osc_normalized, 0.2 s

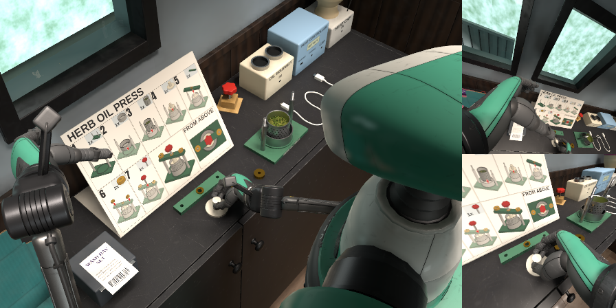R 426 -271 36, 56 24 -79, 39 -92 -1, 15, tips 15 32 123, 24 62 125, 6 62 124, -10 40 62, -21 39 56. L 495 65 544, 1 -84 -55, -100 -5 6, 96, tips 15 12 123, 21 -106 124, 4 -106 125, -13 -107 122, -28 -104 102. Base. Camera 33 458 1150, 29 -60 -75, -90 -44 0

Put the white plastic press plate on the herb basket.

[-0.002, -0.002, 0.006, 0.000, 0.000, 0.000, 0.99, 0.000, 0.000, 0.000, 0.000, 0.000, 0.000, 0.000, 0.000, 0.000, 0.000, 0.000, -0.006, 0.001, 0.003, -0.010, 0.000, 0.000, 0.000, 0.000, 0.000, 0.000, -1.00, 0.000, 0.000, 0.000, 0.000, 0.000, 0.000, 0.000, 0.000, 0.000, 0.000, 0.000, 0.000, 0.000, 0.000, 0.000, 0.000, 0.000, 0.000]
